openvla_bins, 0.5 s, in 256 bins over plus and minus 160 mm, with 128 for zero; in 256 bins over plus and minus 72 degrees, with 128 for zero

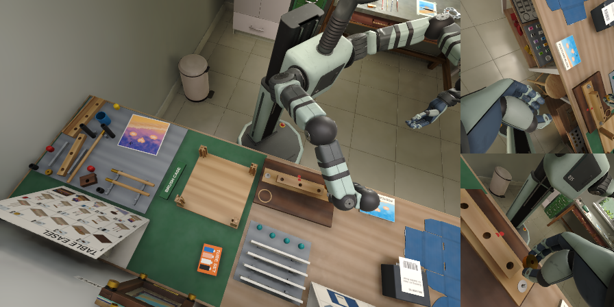R 396 132 880, -15 43 89, 13 -88 45, 18, tips 12 23 104, 20 54 106, 5 53 105, -8 36 47. L 727 -124 875, -93 34 11, -31 -60 -74, 20, tips 12 -23 105, 18 -55 105, 3 -55 105, -10 -56 102. Base. Camera 962, 3 -42 -91

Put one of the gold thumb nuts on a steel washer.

155 148 158 132 125 104 10 128 128 128 128 128 128 128 128 128 128 128 128 128 128 128 128 128 128 61 128 128 128 128 128 128 128 128 128 128 128 128 128 128 128
